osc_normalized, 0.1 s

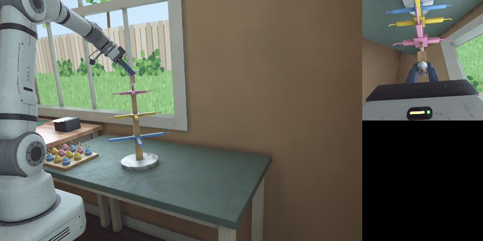R 621 55 433, 45 -46 -77, 71 70 0, 24. Camera -278 -691 487, 84 48 -24, 48 -88 -5

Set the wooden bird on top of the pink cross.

[0.000, 0.000, 0.000, 0.000, 0.000, 0.000, 0.70]
